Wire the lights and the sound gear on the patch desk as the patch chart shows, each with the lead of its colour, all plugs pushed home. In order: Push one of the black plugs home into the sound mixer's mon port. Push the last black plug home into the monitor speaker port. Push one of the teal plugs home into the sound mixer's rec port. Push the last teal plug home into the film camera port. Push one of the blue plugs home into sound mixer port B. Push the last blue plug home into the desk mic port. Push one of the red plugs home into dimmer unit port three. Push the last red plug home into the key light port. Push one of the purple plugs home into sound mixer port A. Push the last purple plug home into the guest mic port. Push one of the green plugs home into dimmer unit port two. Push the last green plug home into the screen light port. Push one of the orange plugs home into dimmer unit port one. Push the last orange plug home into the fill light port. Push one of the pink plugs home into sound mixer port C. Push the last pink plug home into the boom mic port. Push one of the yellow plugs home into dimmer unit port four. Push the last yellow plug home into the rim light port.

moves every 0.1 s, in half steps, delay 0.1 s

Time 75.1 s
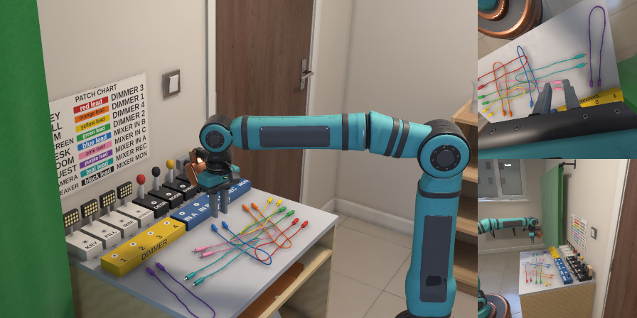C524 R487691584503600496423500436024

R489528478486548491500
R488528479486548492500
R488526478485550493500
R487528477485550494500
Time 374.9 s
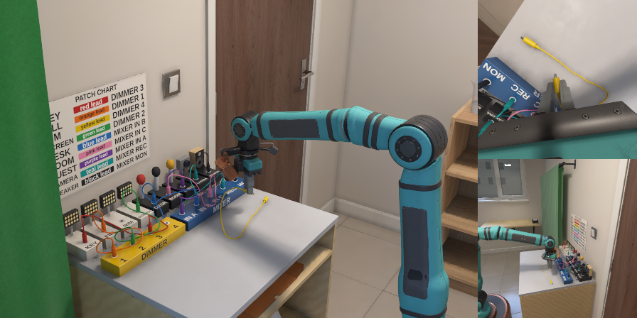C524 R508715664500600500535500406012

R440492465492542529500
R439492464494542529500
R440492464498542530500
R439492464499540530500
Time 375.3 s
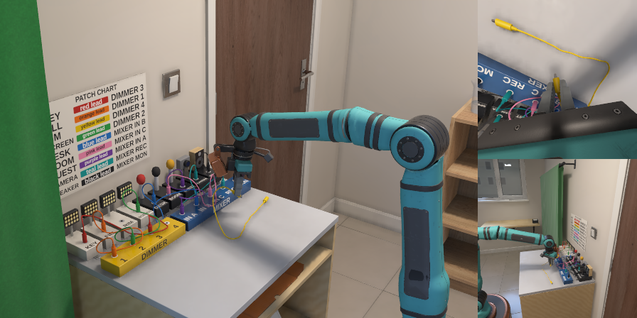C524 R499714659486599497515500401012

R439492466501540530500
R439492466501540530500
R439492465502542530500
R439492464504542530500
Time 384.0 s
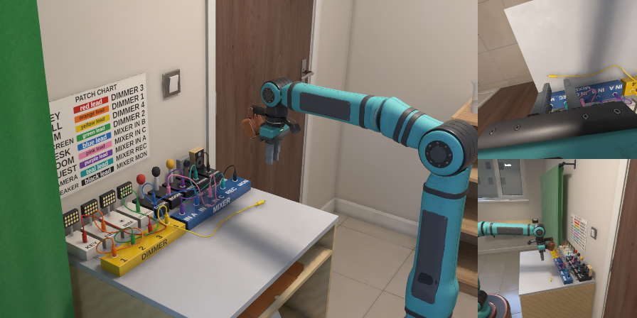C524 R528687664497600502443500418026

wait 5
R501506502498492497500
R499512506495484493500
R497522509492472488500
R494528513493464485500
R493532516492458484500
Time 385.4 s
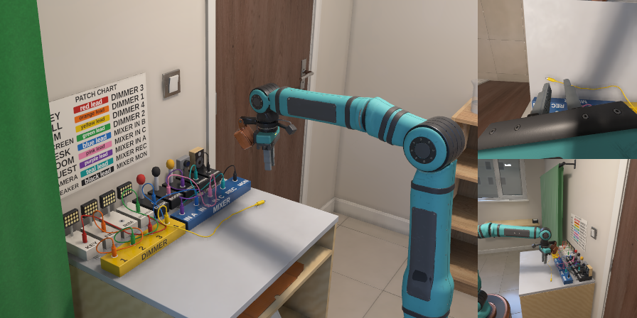C524 R527695668511599497473500404026

R492534516497454480500
R493534518498454480500
R494534517500454480500
R493534516501456480500
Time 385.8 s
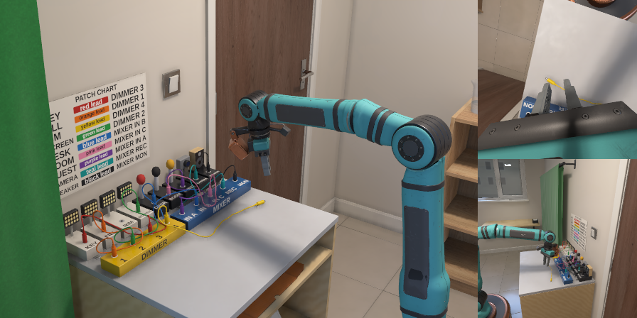C524 R525701671523597500498500400026

R494534518502456480500
R493534517504456480500
R493534519505456480500
R492534517506454481500
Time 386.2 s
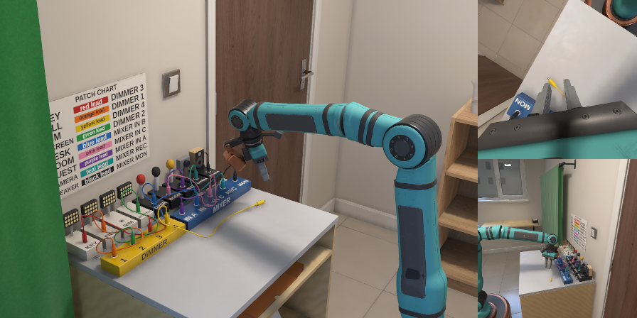C524 R524707674533594508523500403026

R493534517507454481500
R492536516508456482500
R493540517510456480500
R493550514511462481500
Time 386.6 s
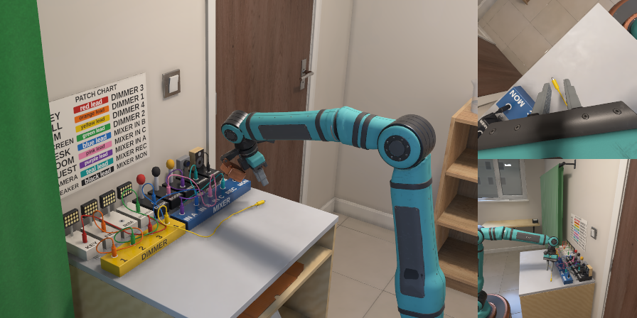C524 R522713677539590520547500412026

R495554513513468482500
R497556508511480486500
R499548504510488490500
R502534501508494493500
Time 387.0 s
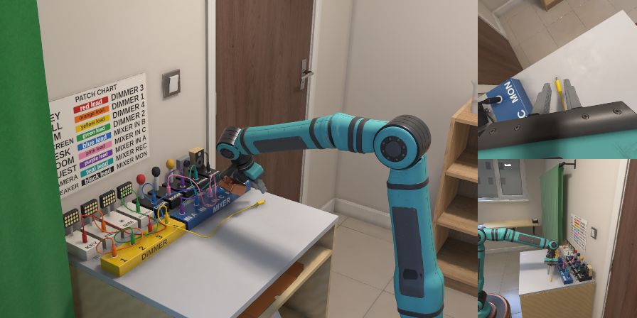C524 R521722679544584533561499421026

R502520501504498495500
hold
hold
hold
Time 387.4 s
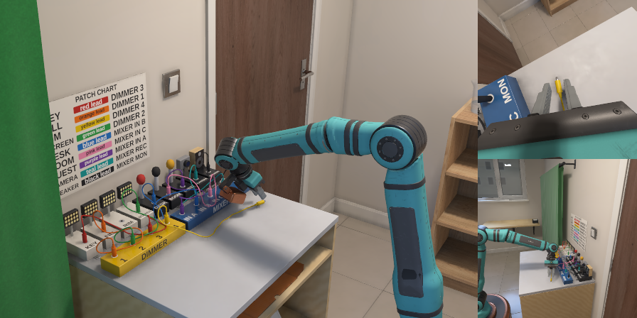C524 R521726679545582535562499421026

hold
hold
R501510498502498501500
R503522500502496501500
R503534500
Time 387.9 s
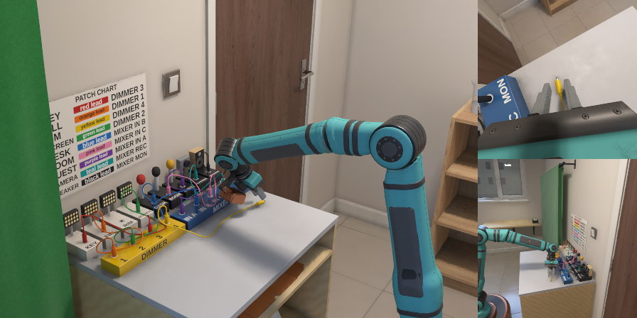C524 R521727679545582536562500422026

R503536500
R503530500
R501518498
R500508500
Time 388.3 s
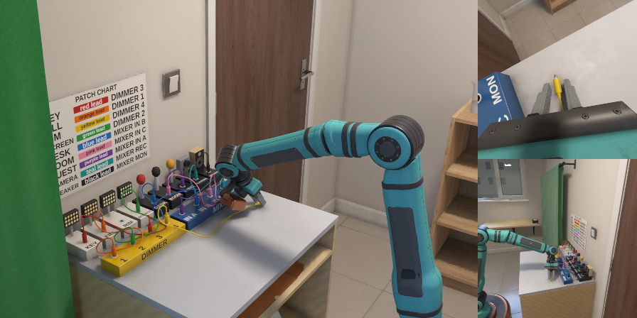C524 R521732679545582537563500422026

hold
hold
R503498500
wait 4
R504498501
hold
hold
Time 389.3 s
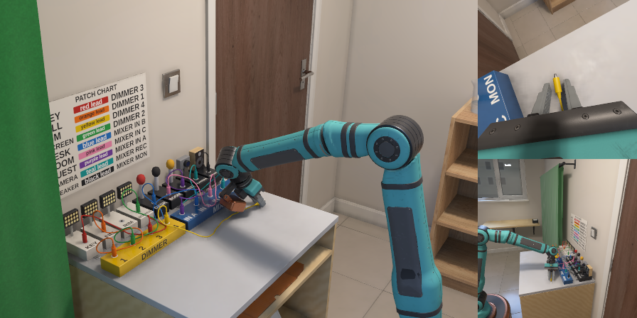C524 R521733679545582536563500422026

R503498500500500500474
hold
hold
hold
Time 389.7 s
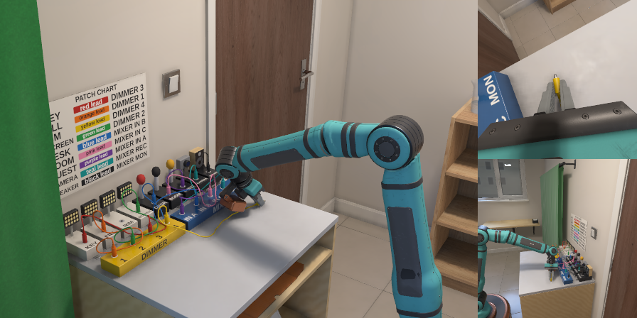C524 R521733679545582536563500422012

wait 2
R503474500496500505500
R500446500491500511500
R489410494484504520500
R474388487479506529500
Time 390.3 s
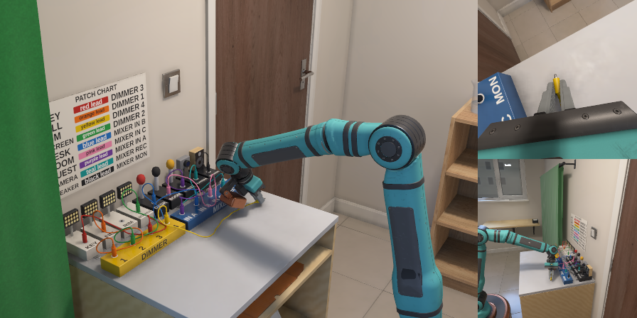C524 R520727679541585533563500422012

R452394477475512534500
R430414470473516537500
R409442461474520538500
R394464455475524538500
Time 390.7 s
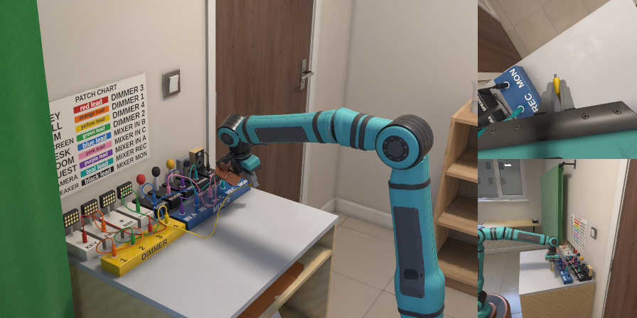C524 R511712675525595518557500418012

R386478451477526537500
R383486449478526538500
R382486449479526539500
R383488448480528541500
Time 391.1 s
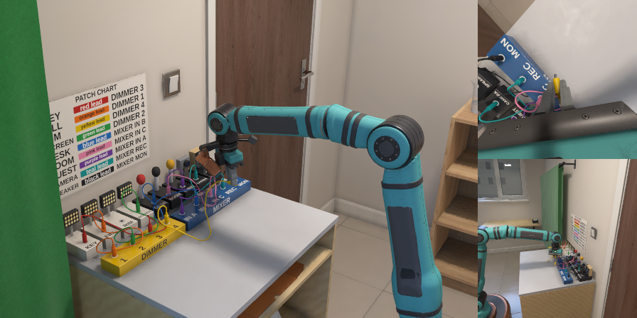C524 R492709667507600504544500410012

R381486448481528542500
R381488449483528543500
R379486447487526544500
R380486449489526543500
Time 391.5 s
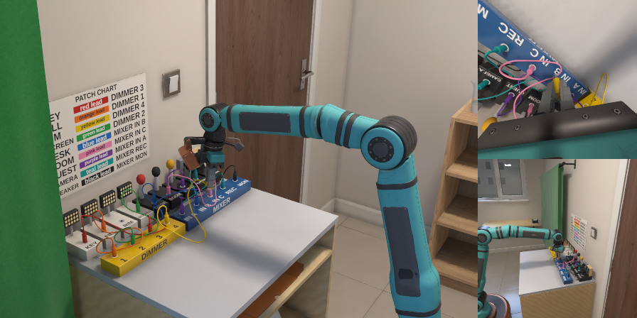C524 R473707659485599495530500405012

R380488449490528545500
R380488448490528545500
R381488449491528545500
R380486448493526546500
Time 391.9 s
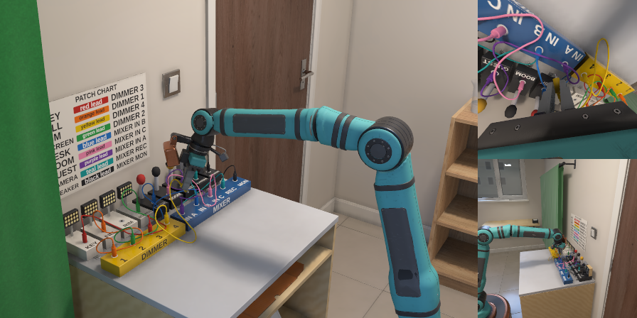C524 R456706652464593494517500402012

R380486449495526546500
R381486450497528546500
R380486450500528546500
R380488450502528544500
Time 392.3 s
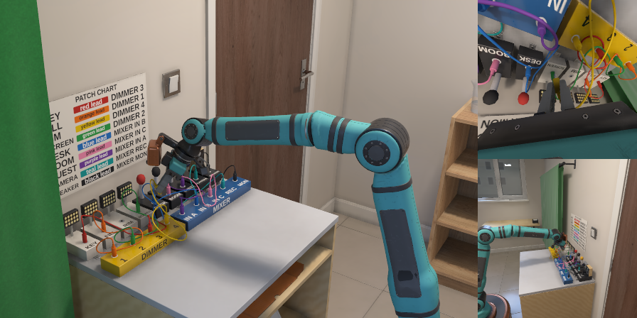C524 R434703643440580500501500400012

R380502449504528544500
R386520452503526544500
R409546460503520536500
R437566473503514526500
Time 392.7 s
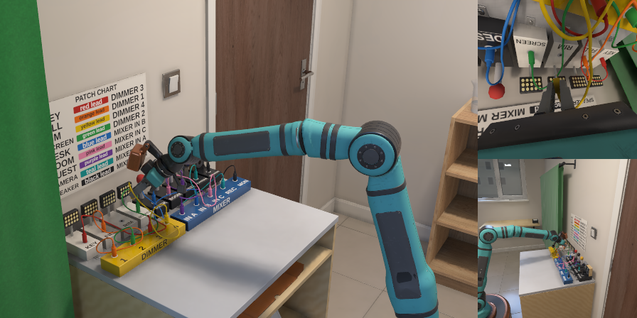C524 R415705636424564511486500401012

R466570485502508516500
R487560492
R497542496
R502524498
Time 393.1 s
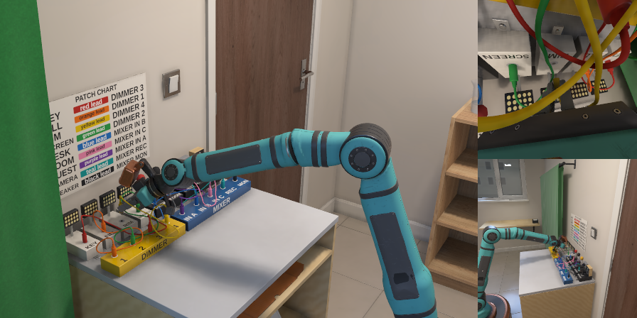C524 R410716634420559514483500401012

hold
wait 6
R502494500
hold
hold
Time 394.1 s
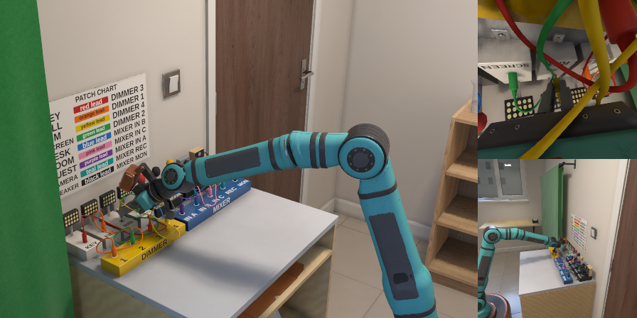C524 R410718634420559514483500401012

hold
hold
R500496490500500502500
R499498480501500504500
R496500468
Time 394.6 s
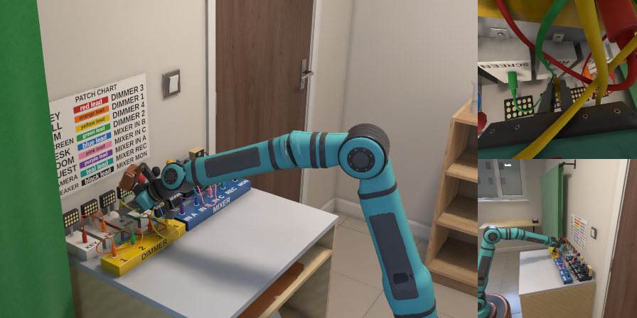C524 R410717633420558514483500401012

R496502466
R499506474
R502510487
R506508509
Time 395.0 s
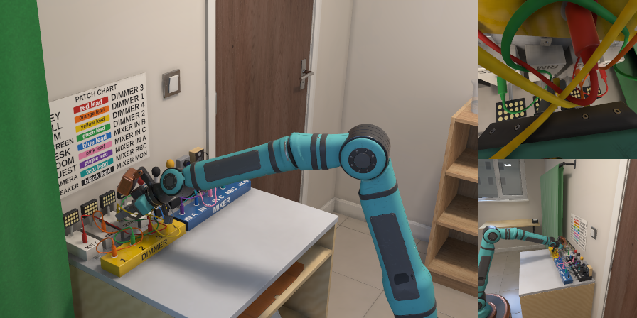C524 R409719628419557514483500401012

R507504527
R509498539
R509496541
R508496533
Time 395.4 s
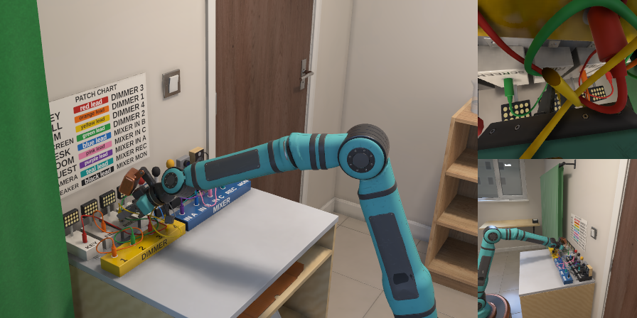C524 R410719633419557514483500401012

hold
R502494502
R500492490
R500492486
